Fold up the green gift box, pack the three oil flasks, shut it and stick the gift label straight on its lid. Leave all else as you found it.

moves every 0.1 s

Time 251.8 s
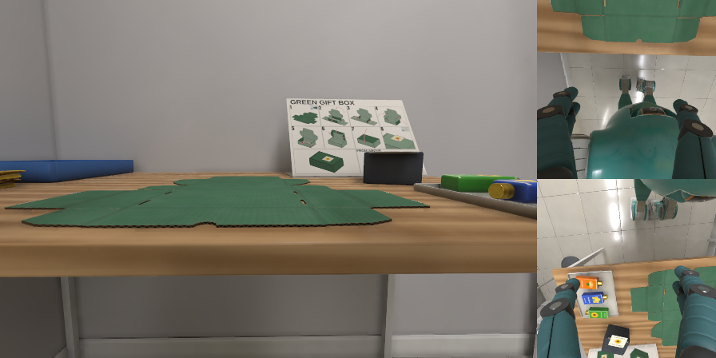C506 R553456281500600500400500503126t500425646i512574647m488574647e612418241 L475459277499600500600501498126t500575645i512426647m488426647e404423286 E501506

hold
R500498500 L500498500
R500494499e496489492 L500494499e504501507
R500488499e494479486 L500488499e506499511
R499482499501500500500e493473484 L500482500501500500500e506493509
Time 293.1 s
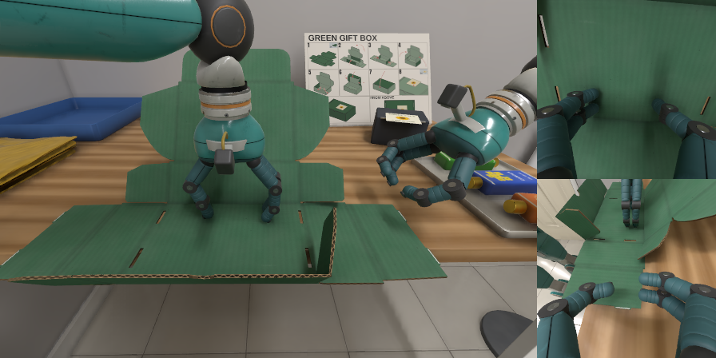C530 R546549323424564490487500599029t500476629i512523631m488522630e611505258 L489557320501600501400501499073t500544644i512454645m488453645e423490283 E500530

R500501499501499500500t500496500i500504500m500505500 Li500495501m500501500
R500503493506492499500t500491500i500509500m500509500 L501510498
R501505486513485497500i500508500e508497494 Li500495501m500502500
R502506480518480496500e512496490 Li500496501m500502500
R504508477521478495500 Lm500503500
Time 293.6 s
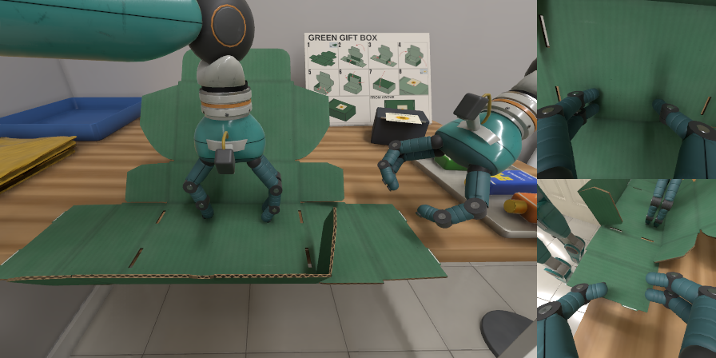C530 R547551316430570487463480591046t500468629i512531631m488531630e614504255 L489557320501600501400501499072t500545644i512455645m488454645e423490283 E500530

R506509476523476495500 Lt500497500i500496501
R507510476525474495500 Li500497501m500503500
R507512476525472495500
R506513477525472495500 Lm500503500
R504514480525473495500 Lt500496500i500497501
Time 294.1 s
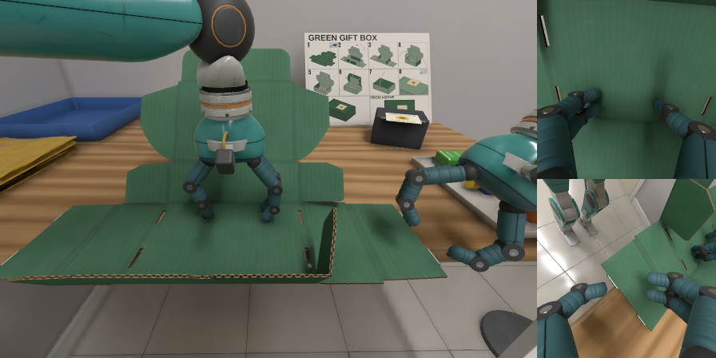C530 R550557303443582491424452545047t500467629i512532631m488531630e622503246 L489557320501600501400501499072t500545644i512455645m488457645e423490283 E500530

R500515483524474495500 Li500498501
R496515486522476496500 Lm500502501
R493513490518480497500
R485508495511488498500 Lt500495500i500499502
R478503499
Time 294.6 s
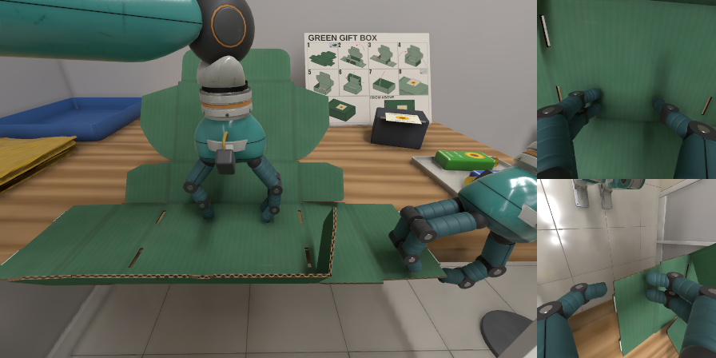C530 R545563297450587500413450500047t500467629i512532631m488531630e624505241 L489557320501600501400501499070t500544644i512456645m488458646e423490283 E500530

R480500501
R487497501499501499500 Lm500501500
R492487500499501495500 Li500499501
R493476501500500491500
R488467506500500487500
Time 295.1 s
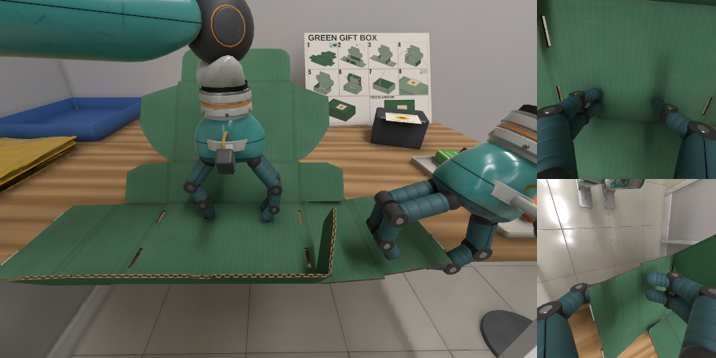C530 R539555298459591500409459500047t500467630i512532631m488531630e620504247 L489557320501600501400501499069t500544644i512456646m488458646e423490283 E500530

R482463511500500484500 Lm500500499
R473462515500500481500
R465464516499500480500 Li500499501m500499500
R459468514499500482500
R458474509500500486500t500502499
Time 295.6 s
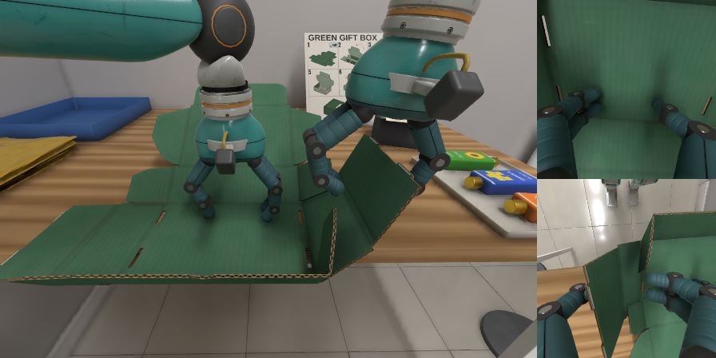C530 R523536305490600500400490501048t500466630i512532631m488531630e599493273 L489557320501600501400501499069t500543644i512456645m488457645e423490283 E500530

R463483504500500490500e454483527 Li500500501
R472491502500500494500e468483518
R483496501t500502500e483485510
R492499501499500499500e493490505 Li500501501
R497500501t500502500 Lt500497501
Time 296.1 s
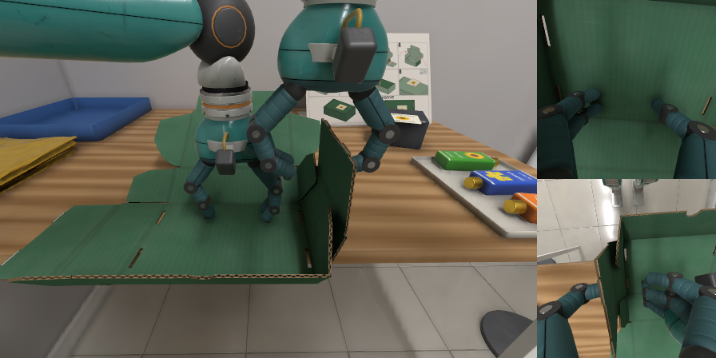C530 R512533305499600500400499501047t500467630i512532631m488531630e583485282 L489557320501600501400501499069t500543644i512456645m488457645e423490283 E500530

hold
hold
R514503501500500503500t500500503i500505506m500505506 L488505500499495497500t500498500i500501501
R530508501500500505500t500494513i500509515m500509515 L476499501498489493500m500499500
R544516501500500510500t500479517i500516514m500517514 L467492503496484490500i500501500
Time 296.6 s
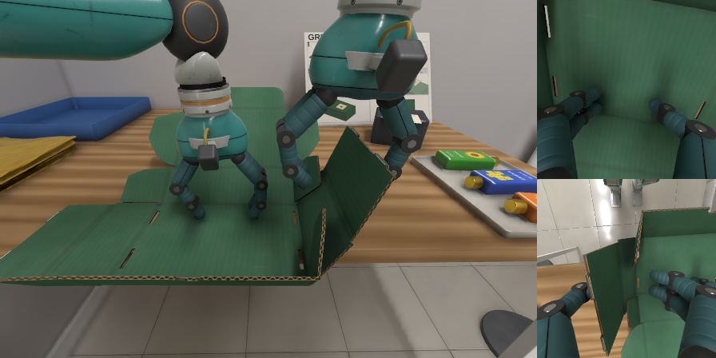C531 R520535305493600500400493501060t500463639i512540642m488540641e590486279 L483556320506600499401506488066t500540644i512457646m488457645e417491281 E500530

R548520500500499514500t500480513 L463486504496482488500t500503500
R546516499500500513500t500489505i500508503m500508503 L459481505495480487500t500503500i500500499e455494480
R539510500500500511500t500499499i500503501 L456480505494478486500e456493477
R533505501500500508500t500503497 L453481507492477485500t500502500e459495475
R531503500498502507500t500501498 L451483508491476484500
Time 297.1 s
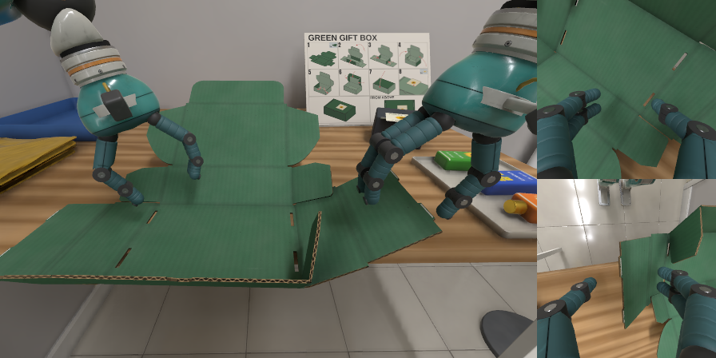C530 R542540305472596500404472501084t500449646i512551647m488551646e616490260 L460545324533594495419526448069t500543644i512457645m488457645e394488271 E500530

R526498496492512513500 L452486509490475483500
R522494493485523519500 L453489510488475484500
R520496492480528522500 L456497512487475485500
R519500491478528524500 L460505514486475485500
R517506490476528525500e517510464 L466514514486477487500
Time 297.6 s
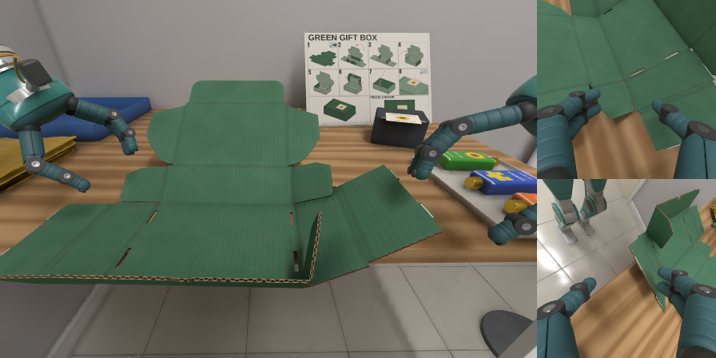C530 R553538301437577493432449552085t500449646i512550647m488551647e628492243 L437543331561579497461526412070t500544644i512457645m488457645e383490260 E500530

R515510489475528526500e513513465 L472519514487480490500
R510514489474528525500 L480523513488484492500
R505516489473527524500 L488523512491487494500
R498518489473525524500 L507518508494493493500
R492518489474524522500 L524512504497499491500
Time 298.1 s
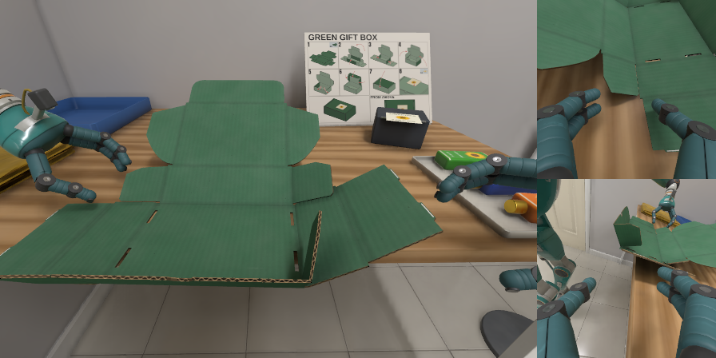C530 R555545295408539505492469595085t500449646i512550647m488551647e632502225 L433552337573568499485514402070t500544644i512457645m488457645e389497263 E500530

R485516490474522519500 L533508502499501491500
R480514491476520517500 L533505500499501491500
R476512492478517515500e490526477 L532504496499501493500e507509501
R474510493480515513500e487528478 L529505492499501495500
R474506495483513510500e488523481 L522505489
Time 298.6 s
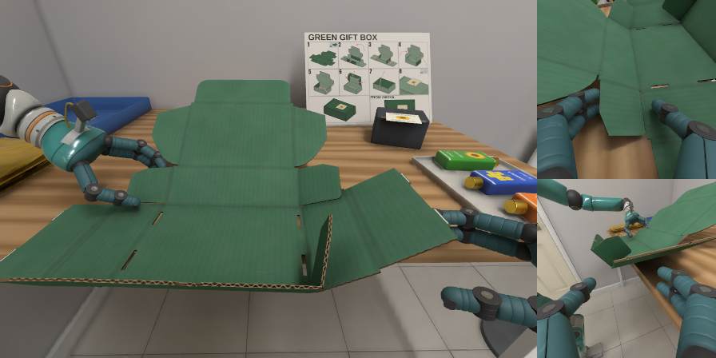C530 R544551292405519524527510596085t500449646i512550647m488551647e627516212 L449554335581559496485514402070t500544644i512456645m488457645e394503264 E500530

R477504497487511507500e491515488 L516506488
R486502498493506503500 L508506491
R496502499497502501500 L502508495
L500507497
L500508498
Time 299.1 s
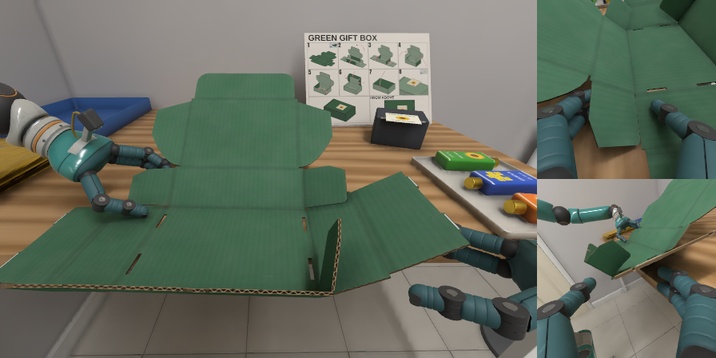C530 R538552291407517532535524590085t500449646i512550647m488551647e625520209 L453556331581558496485513402068t500542644i512456645m488457645e392506262 E500530

hold
Lt500503501
Lt500504501
hold
Lt500505501
hold
Lt500506501
R499499500
Lt500506501
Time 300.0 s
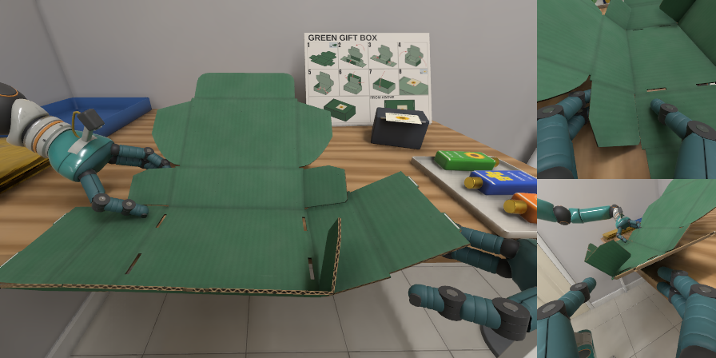C530 R538552291407517532535524591085t500449646i512550647m488551647e625520209 L453556332582558495485512402068t500542644i512456645m488457645e393506262 E500530

Lt500507501
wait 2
R515496499503498496500t500505500i500495500m500495500 Lt500508501
R529492498505496492500
R534487499507493489500i500495500m500495500
R532483500508490486500i500496499m500496499
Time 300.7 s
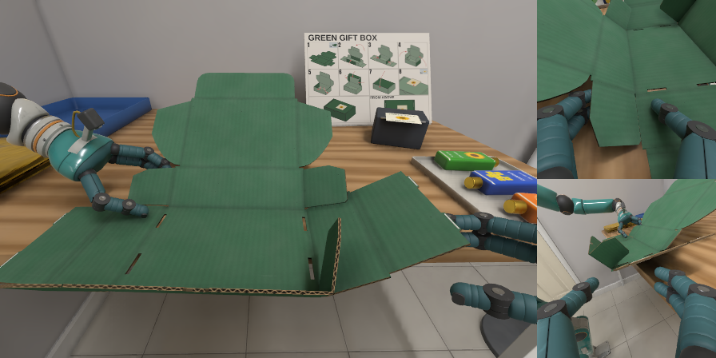C530 R548549290407524528532514594076t500453646i512546647m488546646e630512208 L453556332581558495485513402069t500543644i512456645m488457645e393506262 E500530

R524478504510485482500t500501500m500497499 Lt500508500
R512474508511481480500t500502500i500498499m500498499
R497473512512478478500t500499500i500499500m500499500 Lt500509500
R485475514512475478500t500505500i500495499m500495499
R476479517512474478500t500502499i500500499m500500499
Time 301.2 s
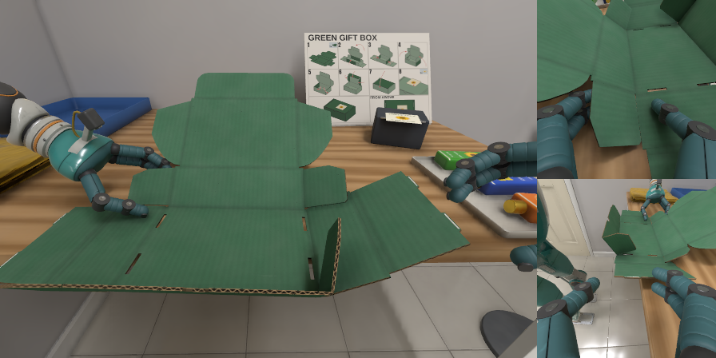C530 R552536294417555503495488599070t500454646i512542646m488542645e634494226 L453556332581558496485513402069t500543644i512456645m488457645e393506262 E500530

R469484519512473479500t500506500i500497500m500496500
R464489520513473480500t500499499i500503500m500502500 Lt500509501
R461493521513473481500t500499499
R459498520512473482500i500502500
R458503520512473483500 Lt500509500
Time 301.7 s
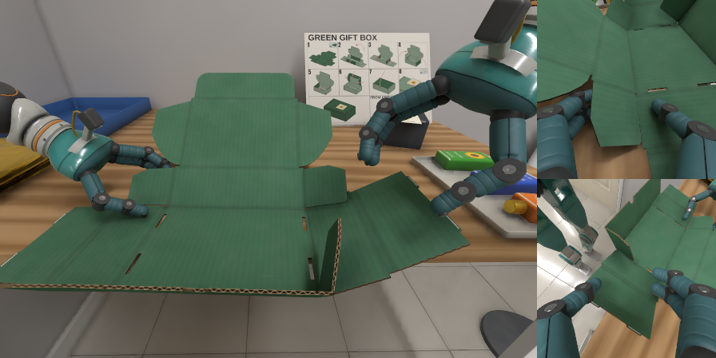C530 R533532304447583483441479578069t500456644i512543645m488542645e615491260 L453556332581558496486513402070t500544644i512456645m488457645e393506262 E500530

R459508520513474484500e448489547
R461512519513475485500
R464515517513476486500
R466518516512477487500
R468520516512478487500
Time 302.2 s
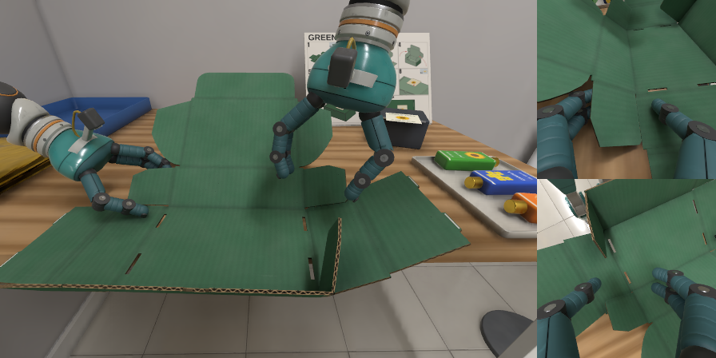C530 R514540314481597486408487537069t500456644i512543645m488542645e587487280 L453556332582558496486513402070t500544644i512456645m488457645e393506262 E500530

R471521515511479488500
R474522513510481490500
R479523511509484492500
R487524506506491495500
R496525502503497499500
